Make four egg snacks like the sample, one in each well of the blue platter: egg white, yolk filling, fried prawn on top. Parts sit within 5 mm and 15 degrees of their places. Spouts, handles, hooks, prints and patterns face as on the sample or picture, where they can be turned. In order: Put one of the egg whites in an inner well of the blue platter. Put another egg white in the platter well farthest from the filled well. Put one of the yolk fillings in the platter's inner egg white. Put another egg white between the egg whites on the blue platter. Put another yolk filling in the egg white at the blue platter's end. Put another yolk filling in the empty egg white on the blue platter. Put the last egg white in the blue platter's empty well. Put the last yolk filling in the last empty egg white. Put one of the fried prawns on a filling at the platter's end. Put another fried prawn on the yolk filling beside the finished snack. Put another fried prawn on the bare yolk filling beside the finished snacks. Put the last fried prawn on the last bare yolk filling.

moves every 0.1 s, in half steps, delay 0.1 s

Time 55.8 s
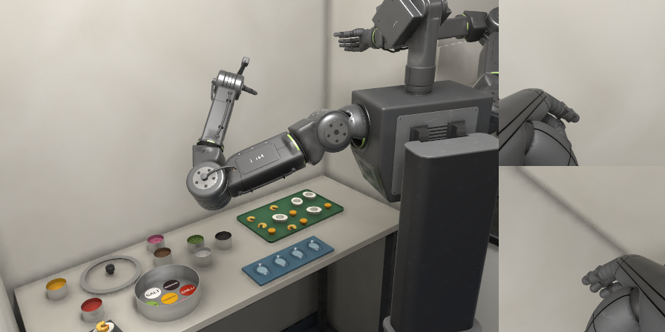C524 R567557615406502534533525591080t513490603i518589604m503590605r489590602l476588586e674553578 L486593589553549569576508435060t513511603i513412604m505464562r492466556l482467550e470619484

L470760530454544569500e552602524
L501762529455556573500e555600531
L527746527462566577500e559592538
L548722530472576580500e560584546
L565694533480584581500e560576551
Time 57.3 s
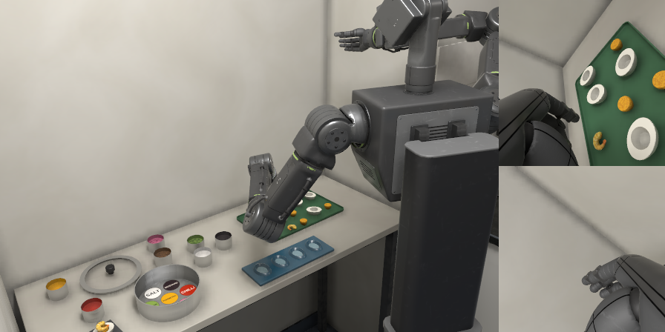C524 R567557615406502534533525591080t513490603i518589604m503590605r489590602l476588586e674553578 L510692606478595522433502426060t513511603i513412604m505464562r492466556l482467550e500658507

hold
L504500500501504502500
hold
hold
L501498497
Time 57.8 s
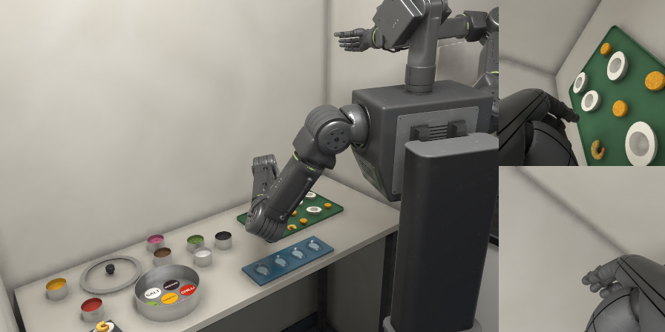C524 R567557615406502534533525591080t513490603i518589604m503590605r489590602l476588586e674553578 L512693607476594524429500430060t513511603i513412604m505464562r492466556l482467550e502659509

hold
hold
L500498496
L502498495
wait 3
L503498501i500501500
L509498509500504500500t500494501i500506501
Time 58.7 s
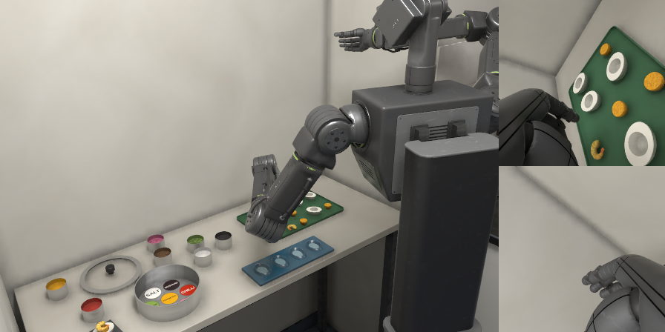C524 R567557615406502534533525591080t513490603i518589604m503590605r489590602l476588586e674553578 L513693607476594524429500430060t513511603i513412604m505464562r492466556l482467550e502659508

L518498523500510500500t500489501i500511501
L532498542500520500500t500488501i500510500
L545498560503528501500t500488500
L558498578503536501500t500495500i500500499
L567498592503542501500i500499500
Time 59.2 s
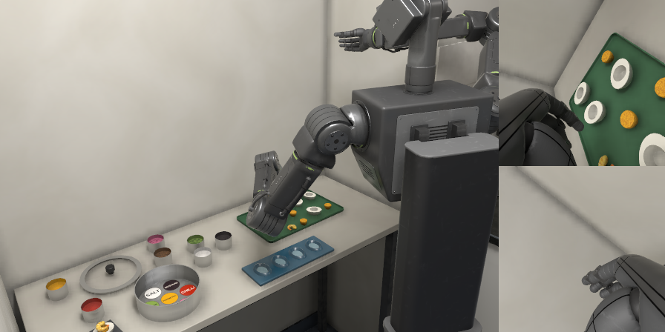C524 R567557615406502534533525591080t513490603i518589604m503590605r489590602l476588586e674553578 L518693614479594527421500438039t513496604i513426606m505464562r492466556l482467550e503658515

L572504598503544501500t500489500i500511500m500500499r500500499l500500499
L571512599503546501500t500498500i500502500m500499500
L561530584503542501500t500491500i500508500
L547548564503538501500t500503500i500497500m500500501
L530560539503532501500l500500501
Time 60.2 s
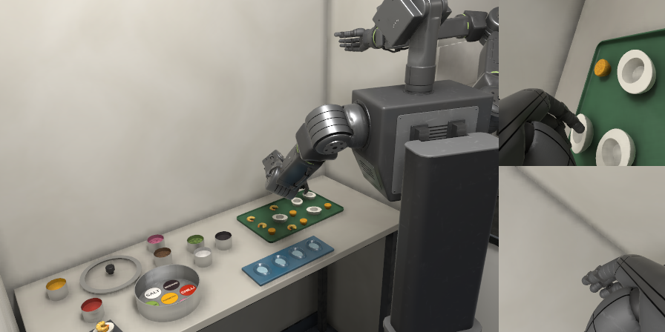C524 R567557615406502534533525591080t513490603i518589604m503590605r489590602l476588586e674553578 L534707637493593535402500481034t513493605i513429606m505464563r492466555l482467550e516648547

hold
hold
hold
L502512499
L504526498
L504532500
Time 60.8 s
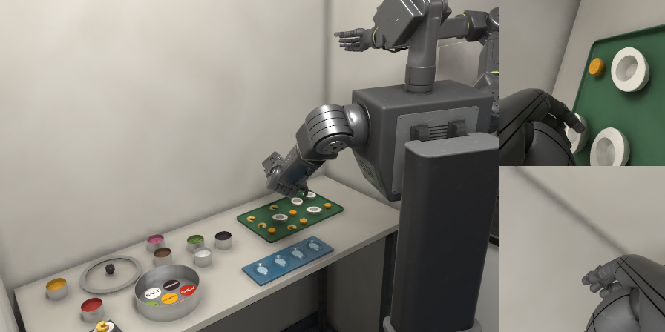C524 R567557615406502534533525591080t513490603i518589604m503590605r489590602l476588586e674553578 L534709637493593535402500482034t513493605i513429606m505464563r492466555l482467550e517648549

L502530499t500497500i500501500
L501522497t500495500i500503500
L501514497
Lt500496500i500503500
Lt500496500i500504500
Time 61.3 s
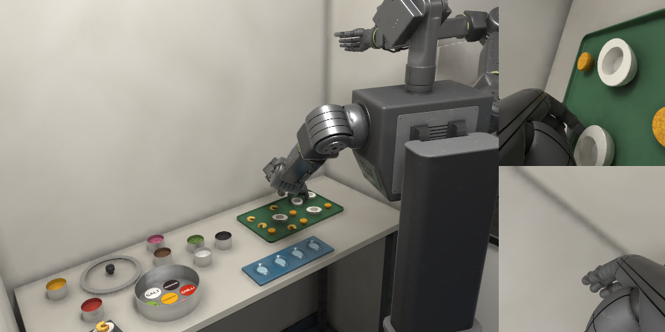C524 R567557615406502534533525591080t513490603i518589604m503590605r489590602l476588586e674553578 L534714638493593535402500482029t513489605i513431606m505464563r492466555l482467550e520646551

Lt500496500i500505500
Lt500496500i500505500
Lt500499500i500502500
Lt500495499i500506499m500500498r500500499l501500499
L500490496t500494499i500507499m500500497r500500497l501500498
L500474496t500493499i500508499
L498452492502496499500t500493499i501507499m500500497l500500498
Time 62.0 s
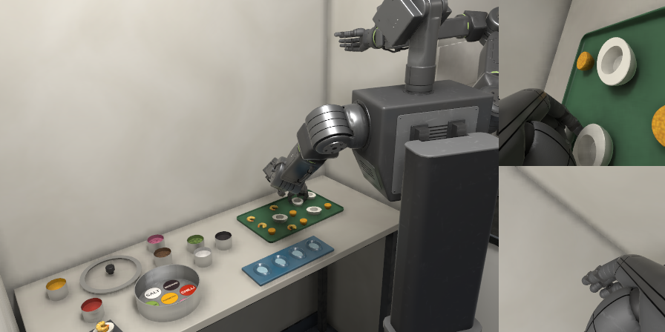C524 R567557615406502534533525591080t513490603i518589604m503590605r489590602l476588586e674553578 L534714638493593535402500481024t513486605i512436606m505463561r492466554l482467550e520646552

L497428484503494501500m500500497r500500498l500500498
L492420457502490499500t500493499l500500498
L484426421500488500500m500500498r500499498l500500498
L477446389500486500500
L471470367500486500500
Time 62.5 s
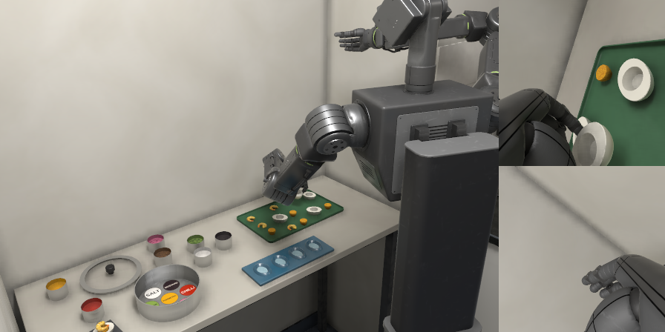C524 R567557615406502533533525591080t513490603i518589604m503590605r489590602l476588586e674553578 L533702633491593536403500477023t513485604i513437605m505463557r492466551l482467546e512652541

L468486357500486500500
L468496353499486498500e452522352
L468500353499484498500
L468500353499484498500
L466500354500484500500
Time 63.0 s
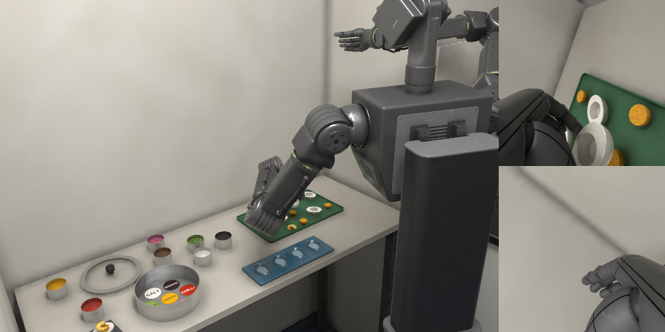C524 R567557615406502533533525591080t513490603i518589604m503590605r489590602l476588586e674553578 L527699606488593535406500467023t513485604i513437605m505463557r492465550l482467546e501658512

L467500356500486500500
L467502356498486501500e475460354
L467502356497486499500e484450354
L466502354497484499500e492440355
L467500356498484501500e500430358
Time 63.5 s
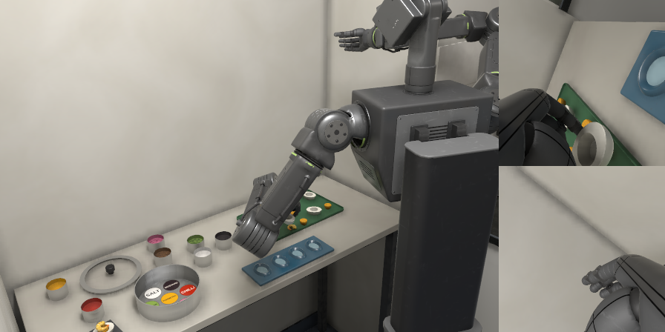C524 R567557615406502533533525591080t513490603i518589604m503590605r489590602l476588586e674553578 L520699577484593533410500457023t513485604i513437605m505463557r492465550l482467546e494652482

L470504361498486501500e507426368
L471510372500486500500
L474522392500488500500
L480534418499490503500
L487542446499492503500
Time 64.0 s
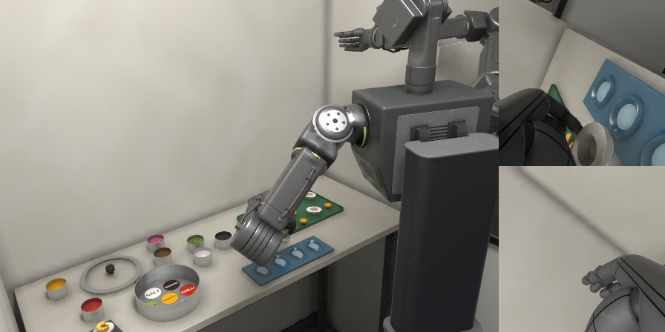C524 R567557615406502533533525591080t513490603i518589604m503590605r489590602l476588586e674553578 L514700551482593532414501448023t513485604i513437605m505463557r492465550l482467546e496639456

L494542470499494503500
L499532485
hold
L501508497500498500500
hold
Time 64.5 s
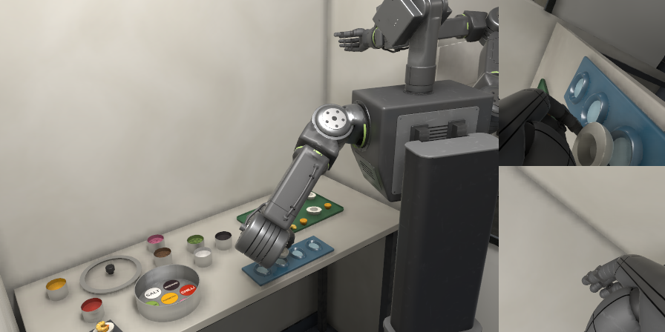C524 R567557615406502534533525591080t513490603i518589604m503590605r489590602l476588586e674553578 L512707544480593531417500445023t513485604i513437605m505463557r492465550l482467546e499637452

hold
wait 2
Lt501494499m500499499r500499499l500499499
hold
L502498499
R503498496
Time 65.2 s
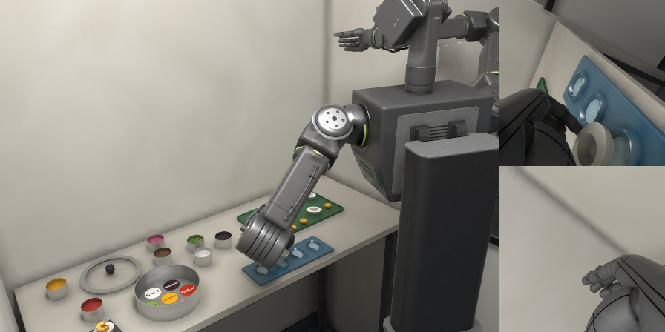C524 R567557615406502534533525591080t513490603i518589604m503590605r489590602l476588586e674553578 L512708544480593530417500444023t513485604i513437605m505463556r492465550l482466545e499637452

hold
hold
L498510501497502499500
L496522500496504497500
L496528500496504495500
L497526499t501495499i500505499
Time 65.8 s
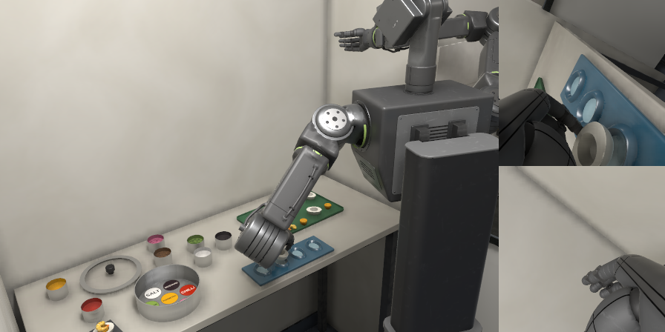C524 R567557615406502534533525591080t513490603i518589604m503590605r489590602l476588586e674553578 L511710545481594529416500445023t513485604i513437605m505462556r492465549l482466545e498638453

L499518498t500498500i500502500
Lt500501500i500499500
L502504499t500501500
Lt500502500i500498500
Lt500503500i500497500
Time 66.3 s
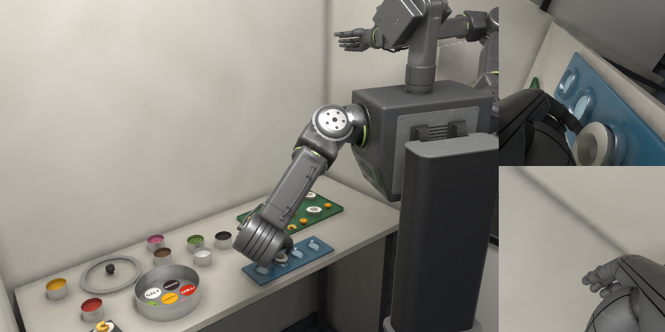C524 R567557615406502534533525591080t513490603i518589604m503590605r489590602l476588586e674553578 L511713545482594529416501446026t513487604i513435605m505462556r492465549l482466545e497639455

Lt500505500i500494500m500500501r500500501l500500501
Lm500501504r500502502l500501503
Li500497500r500501504
L501490497m500500504r500501504l500501503
L501474497m500500503r500500504
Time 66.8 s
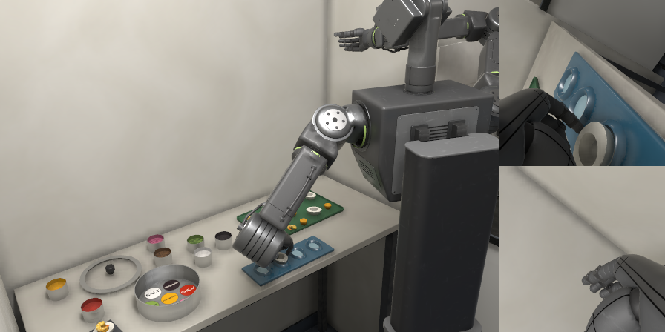C524 R567557615406502534533525591080t513490603i518589604m503590605r489590602l476588586e674553578 L511713545482594529416501446033t513492604i513429605m505463559r492466552l482467548e497639455

L504452505t500501500i500499500r500500502
L510430520500498500500m500500502l501500501e497494495
L518426547501494502500
L531438581501492502500r500500501
L543458610501490502500l500500501
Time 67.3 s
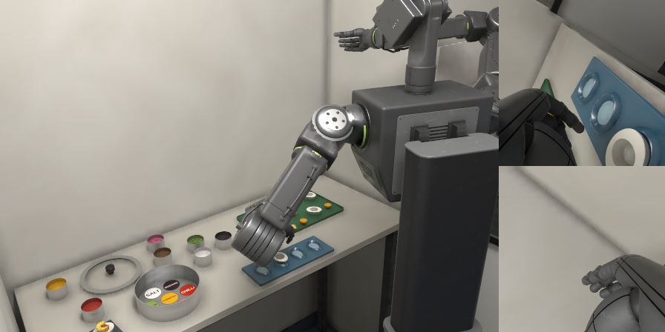C524 R567557615406502534533525591080t513490603i518589604m503590605r489590602l476588586e674553578 L513703549482594528417500445034t513492604i513429606m505463562r492466555l482468549e496638455

L548476630503490501500e523594607
L551488637503490501500e536596623
L552494639503490501500e544590630
L553496641503492501500e549578636
L553498641503492501500
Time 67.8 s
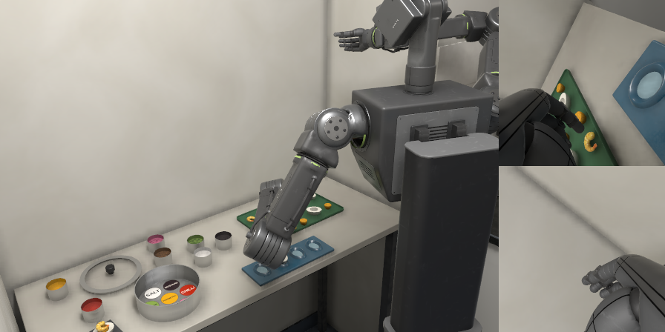C524 R567557615406502534533525591080t513490603i518589604m503590605r489590602l476588586e674553578 L522699575479594527421500439034t513493604i513429606m505463562r492466556l482468550e501655474

L553498641503492501500
L554498638503490501500
L554498638503490501500
L554498638503490501500
L553498641503492501500
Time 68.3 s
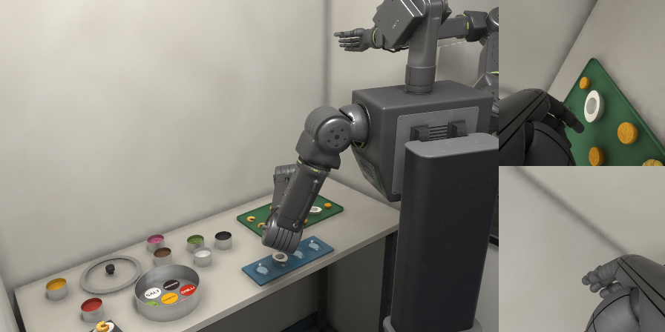C524 R567557615406502534533525591080t513490603i518589604m503590605r489590602l476588586e674553578 L532699603476593527425500434034t513493604i513429605m505463563r492466556l482468550e512665502

L555498640503492501500
L554498638503492501500e534466639
L553498636503492501500e517448641
L548504630501492502500e509434638
L542512622503492501500e520430628
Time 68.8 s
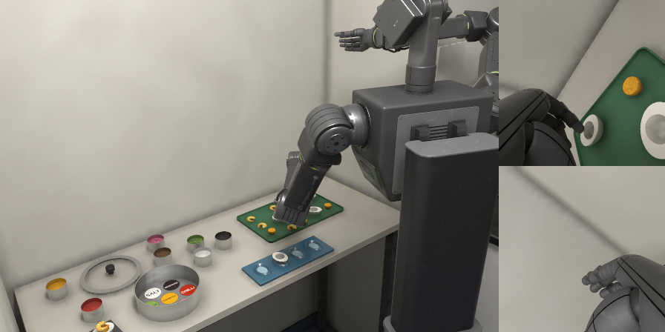C524 R567557615406502534533525591080t513490603i518589604m503590605r489590602l476588586e674553578 L542699631474593526429500430034t513493604i513429606m505463563r492466556l482468550e521661530

L534524601503492501500e537438607
L525536574503492501500
L517544545
L510544520
L504536505502498499500
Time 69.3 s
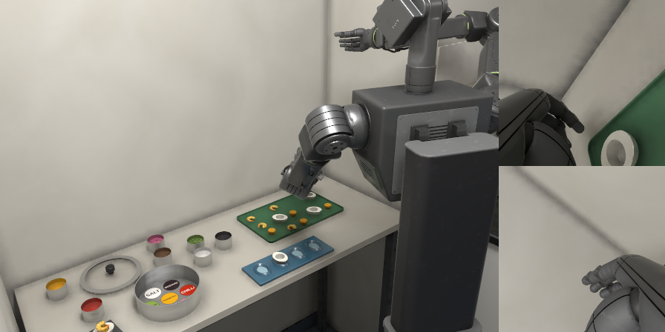C524 R568557615406502534533525591080t513490603i518589604m503590605r489590602l476588586e674553578 L548705649472593525433499426034t513493604i513429605m505463563r492466556l482468550e527650550

hold
L498510496
hold
hold
hold
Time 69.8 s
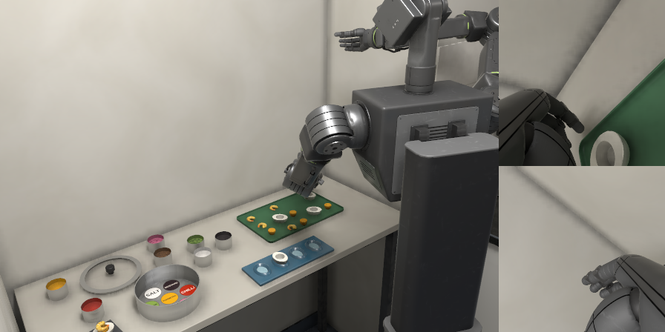C524 R567557615406502534533525591080t513490603i518589604m503590605r489590602l476588586e674553578 L549708649472593525433500426034t513493604i513429605m505463563r492466556l482468550e530649552

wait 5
L496510497
L493522499500498500500
L493528499
L496528500t500497500i500502500
L496520497t500494500i500504500
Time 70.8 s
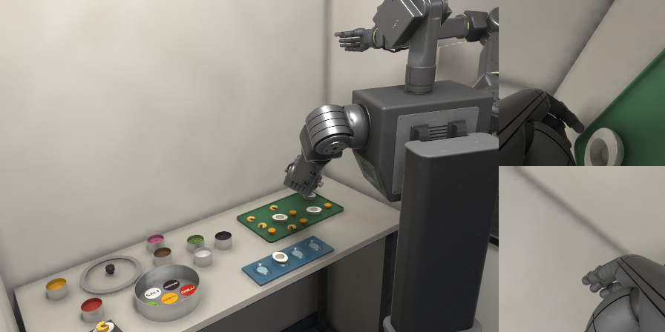C524 R567557615406502534533525591080t513490603i518589604m503590605r489590602l476588586e674553578 L548711650472593525434500425034t513493604i513429605m505463563r492466556l482468550e531649552

L499514498i500504500
Lt499495500i500505500
Lt499496500i500505500
Li500505500
Lt500499500i500502500
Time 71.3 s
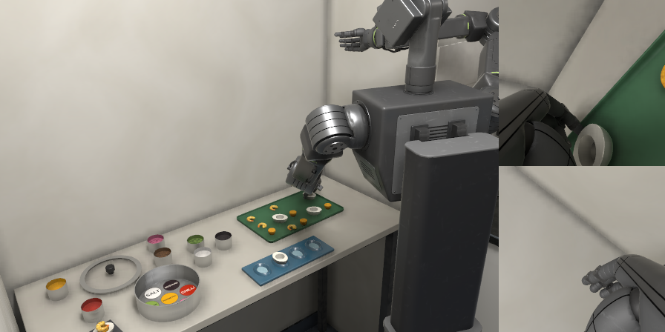C524 R567557615406502534533525591080t513490603i518589604m503590605r489590602l476588586e674553578 L548715650472593525434500425026t512487604i513434606m505463563r492466556l482468550e532648554

Lt501495499i501505499m500500498r500500498l500499498
Lm500500497l501500498
L500488496t501493499i501506499r500500497
L500472496m500500497l500500498
L500450491500502500500m500500497r500500498l500500498
L497426481501504502500r499500498
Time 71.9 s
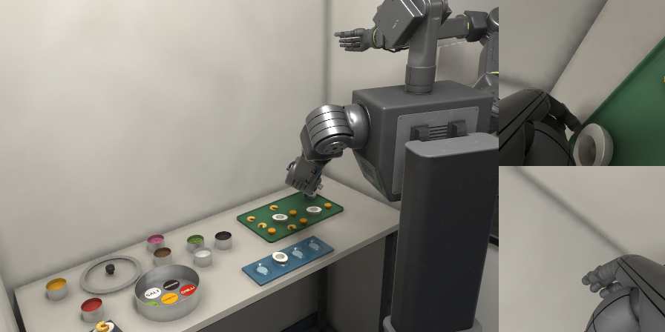C524 R568557615406502534533525591080t513490603i518589604m503590605r489590602l476588586e674553578 L548712650472593525434500425024t513486604i513435605m505463559r492466553l482467548e531648553

L495420453500506500500
L493426417500508500500m500500498r500500498l500499499
L491448382500510500500
L489470359500512500500
L489488350500512500500
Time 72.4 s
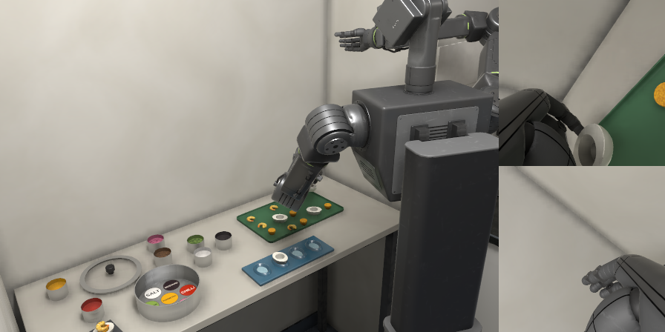C524 R567557615406502533533525591080t513490603i518589604m503590605r489590602l476588586e674553578 L547699637473592527430500428024t513486604i513435605m505463556r492466550l482466546e521655541

L489496345498512501500r499499499l500500499
L490500347498512501500
L490502347497512499500
L488502348499512498500
L490500347499512498500
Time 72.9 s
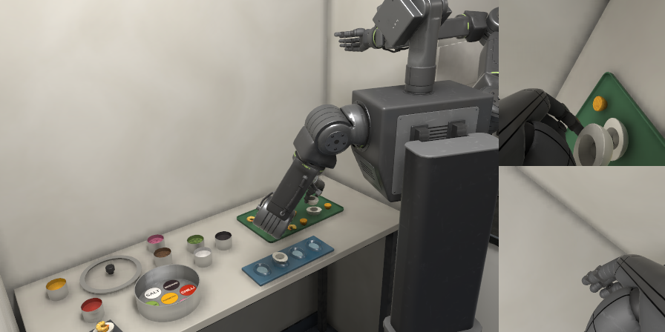C524 R567557615406502533533525591080t513490603i518589604m503590605r489590602l476588586e674553578 L544698608475592529425500434024t513486604i513435605m505463555r491465549l482466545e507661516

L490500347498512501500
L490500347498512501500
L489504354498510501500e453454381
L491510364497510499500e460448390
L493520385499510498500
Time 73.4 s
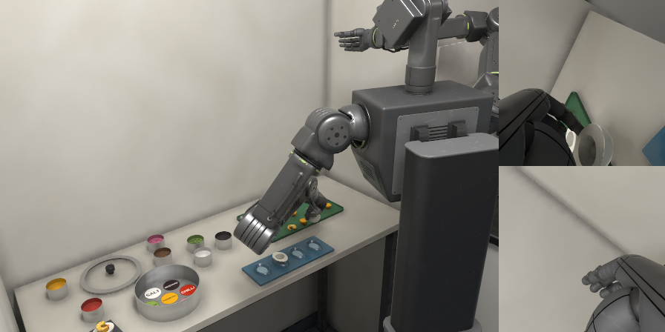C524 R567557615406502533533525591080t513490603i518589604m503590605r489590602l476588586e674553578 L542698578477592531420500440024t513486604i513435605m505463555r491465549l482466545e495655491

L495534411
L496542442500506500500
L499544467498504501500
L499534485498504501500
hold
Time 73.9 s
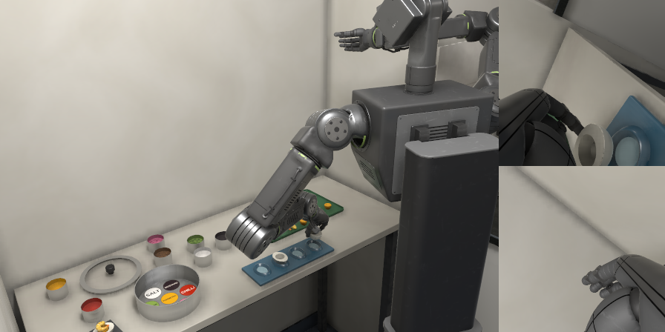C524 R567557615406502534533525591080t513490603i518589604m503590605r489590602l476588586e674553578 L541705564479593531417500444024t513486604i513435605m505463555r491465549l482466545e492648477

L501508497
hold
hold
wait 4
L503500501
hold
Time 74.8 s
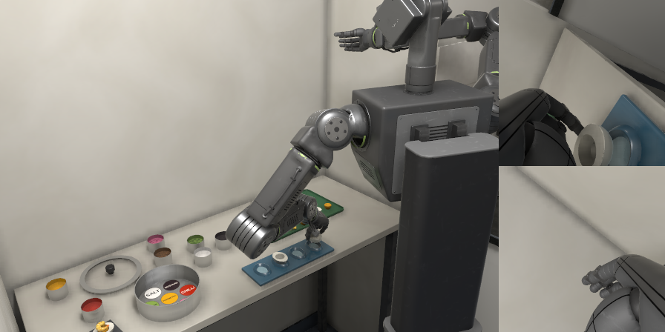C524 R567557615406502534533525591080t513490603i518589604m503590605r489590602l476588586e674553578 L541707563479593531417500444024t513486604i513435605m505463555r491465549l482466545e492648477

hold
hold
Lt502494500i500506500
hold
L501500497
L499510498
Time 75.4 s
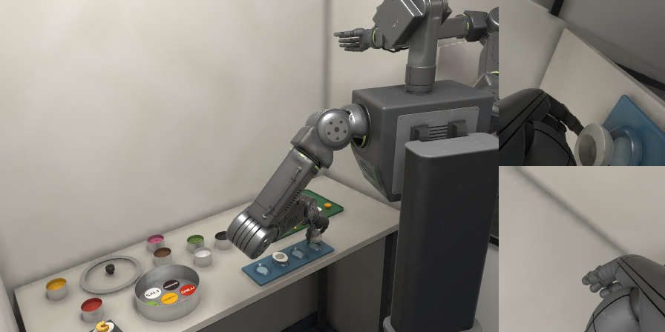C524 R567557615406502534533525591080t513490603i518589604m503590605r489590602l476588586e674553578 L541707564479593531417500444024t514486604i513435606m505463555r491465549l482466545e492649478

L497522499
L497528499
L497528499t499495499i500505499
L499520498t500498500i500502500
Lt500501500i500499500
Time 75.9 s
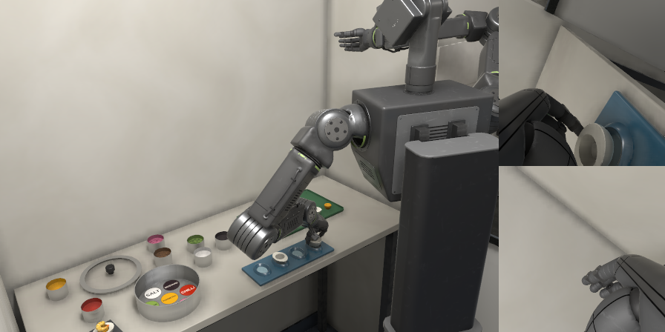C524 R567557615406502534533525591080t513490603i518589604m503590605r489590602l476588586e674553578 L541711564479593531417500444024t514486605i513435606m505463555r491465549l482466545e493649478

Lt500501500i500498500
Lt500502500i500498500
Lt500503500i500498500
Lt500505500i500496500m500500501r500500501l500500501
Lt499504500m500500504r500501502l500501503
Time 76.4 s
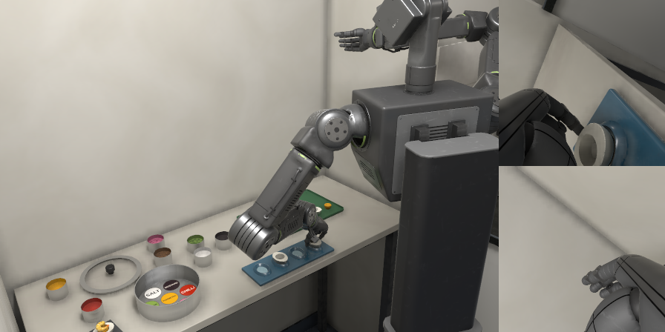C524 R567557615406502534533525591080t513490603i518589604m503590605r489590602l476588586e674553578 L540713564479593531417500444028t514488605i512433606m505463555r491465549l482466545e493650478

Lm500500505r500502503
L501492497m500500505l501501503
L501476497r500500502
L501454506t499495500i500504500m500500502r500499503l501500502
L499430521
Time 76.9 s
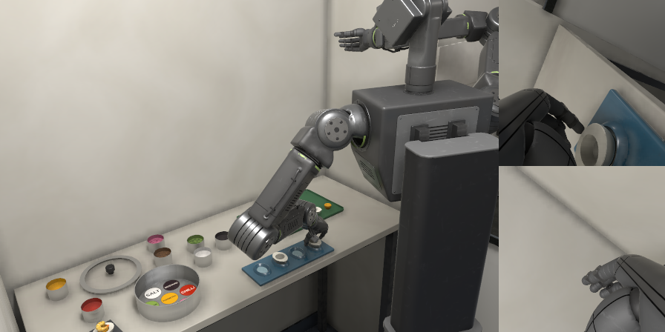C524 R567557615406502534533525591080t513490603i518589604m503590605r489590602l476588586e674553578 L540712564479593531417500444033t513492605i512429606m505463561r491467553l482468548e493649478

L495426549499500498500i500504500
L490438585496502497500t500500499
L488460617496502495500t500495499i500505499m500500499
L486478636496502495500t500499500i500503500m500500501e510528622
L487492638496502495500t500497500i500504499m500501500e520528619
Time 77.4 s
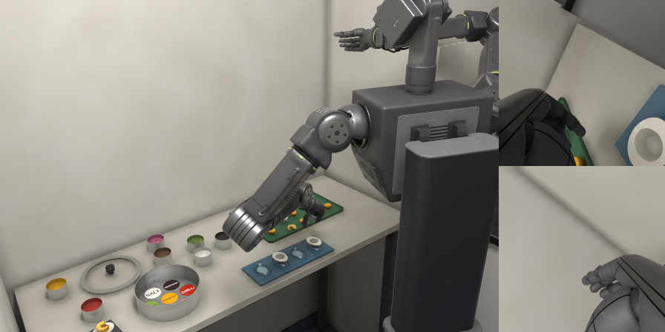C524 R567557615406502534533525591080t513490603i518589604m503590605r489590602l476588586e674553578 L539700575480593530417500445026t513487604i512434605m505463562r491466555l482467550e489649488

L489504628t501495500i501506500m500500498r500500498l500499498
L491520605498502496500t500499500i500499500m499500500r500500501l500500501
L495536576499502498500t500501500i500498500m500500501r500500501l500500501
L496544546499502498500
L497542521i500499500
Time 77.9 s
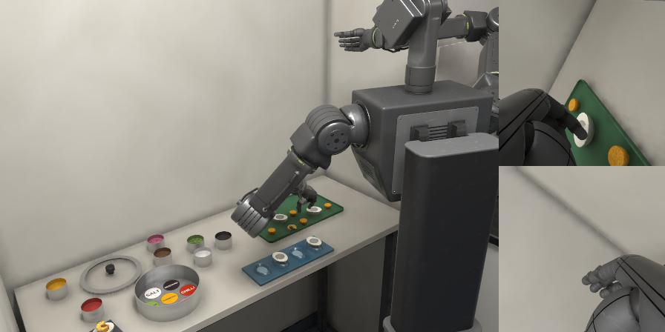C524 R567557615406502534533525591080t513490603i518589604m503590605r489590602l476588586e674553578 L537702599483595527416500446020t513483604i513437605m505464562r491466555l482467550e494654509

L499532507
hold
hold
hold
hold
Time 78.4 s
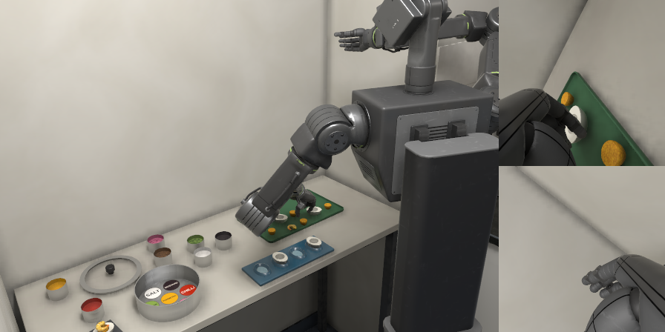C524 R567557615406502534533525591080t513490603i518589604m503590605r489590602l476588586e674553578 L537708602484595527415501447022t513485604i513436605m505464563r491466556l482467550e496655512

L502514499498500501500
L502528499
L502534499
L502532499t500497500i500502500
L501524497500502500500t500495500i500505500
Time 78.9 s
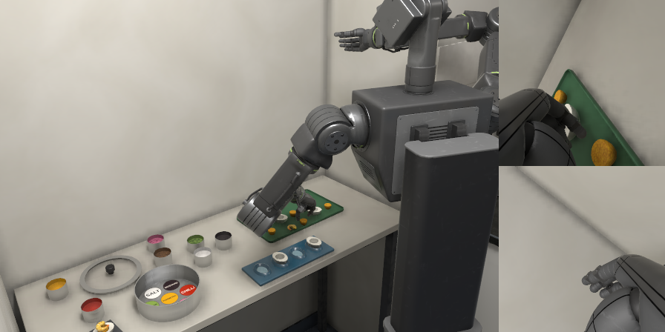C524 R567557615406502534533525591080t513490603i518589604m503590605r489590602l476588586e674553578 L537712602483595526415500447022t513485604i513436605m505464563r491466556l482467550e497656512

L501516497
Lt500496500i500504500
Lt500497500i500504500
L502500499t500497500i500504500
Lt500501500i500502500
Lt500497499i500504499m500500499r500500499l500500499
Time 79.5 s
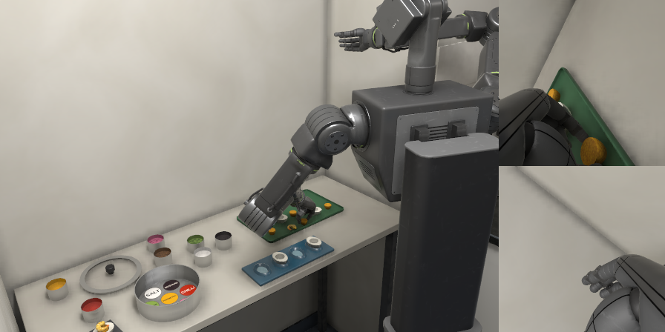C524 R567557615406502534533525591080t513490603i518589604m503590605r489590602l476588586e674553578 L537715602484595526415500447014t513480604i513442605m505464563r491466556l482467550e498656513

Lt500496499m500500498r500500498l501500498
L499490498t500495499i500504499m500500497
L499474498500498500500m500500497r500500498l501500498
L499452494500494500500r500500498l500500498
L497428486500488500500m500500498r500500498
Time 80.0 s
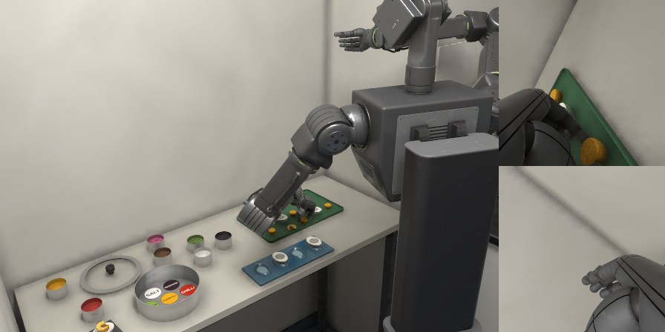C524 R567557615406502534533525591080t513490603i518589604m503590605r489590602l476588586e674553578 L537713602483595526415500447013t513479604i512443605m505464559r491466553l482467548e498656513

L486420462500482500500r500499498
L472426429500476500500
L459446398500472500500
L450468375500470500500e464466375
L446484366500470500500
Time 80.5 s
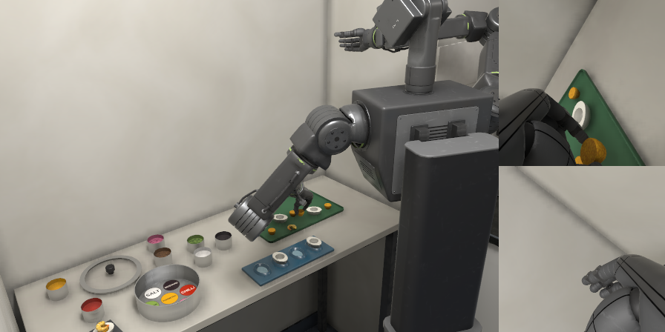C524 R567557615406502533533525591080t513490603i518589604m503590605r489590602l476588586e674553578 L532700591480595524424500435012t513479604i512443605m506464558r492465551l482467547e492653503

L444494363498470501500
L444498363498470501500
L445500364498470501500
L448502370499470503500
L451504377499474503500e518434378
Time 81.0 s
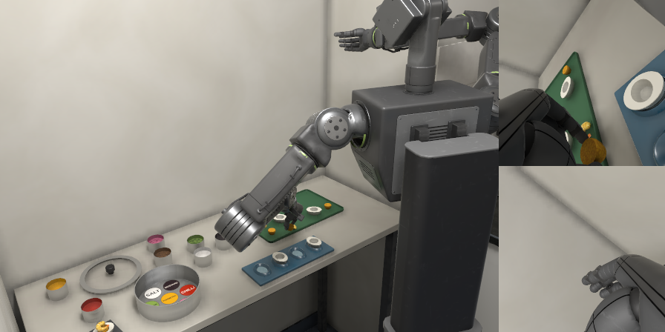C524 R567557615406502533533525591080t513490603i518589604m503590605r489590602l476588586e674553578 L520699565476595519439500421012t513478604i512444605m506464558r492465551l482467547e486642476

L458508391499476503500e528446393
L465516410499480503500e535460412
L473524435501484502500
L482530460500488500500
L492528479500492500500
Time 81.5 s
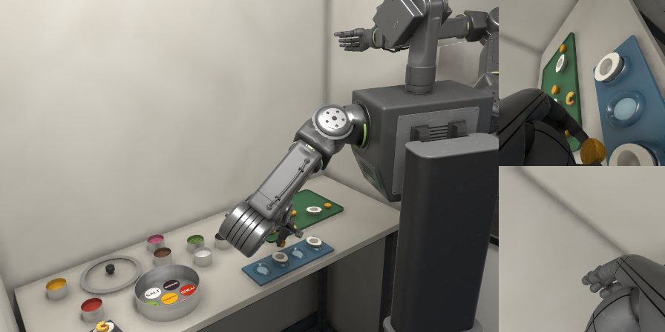C524 R567557615406502533533525591080t513490603i518589604m503590605r489590602l476588586e674553578 L513701546473595515451500413012t513478604i512444605m506464558r492465551l482467547e490631455

L497518490
hold
hold
hold
hold
hold
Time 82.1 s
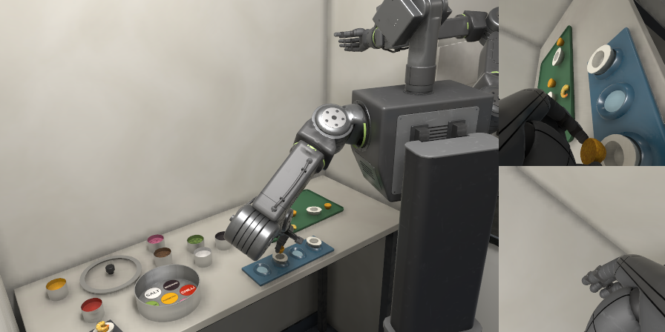C524 R567557615406502534533525591080t513490603i518589604m503590605r489590602l476588586e674553578 L512704545473595514453500412012t513478604i512444605m506464558r492465551l482467547e493632453

L501512497498498501500
L500524496
L500530496
L502528495t500498500l500499499
L501518497t500499500i500501500l500499500
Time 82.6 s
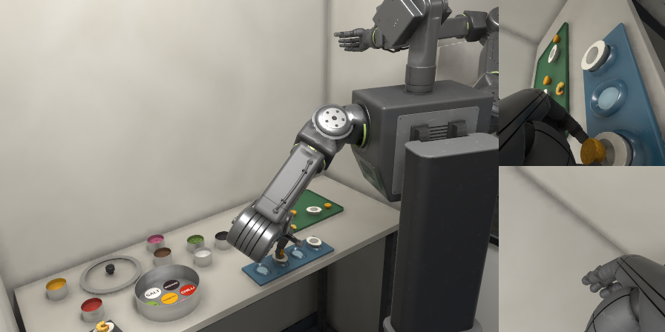C524 R567557615406502534533525591080t513490603i518589604m503590605r489590602l476588586e674553578 L512708544472595513454499411012t513478604i512444605m506464558r492465551l482467547e494634453

L501510497t500501500i500499500l500500501
Lt500501500i500498500l500501501
Lt500502500i500498500l500501500
Lt500502500i500498500
hold
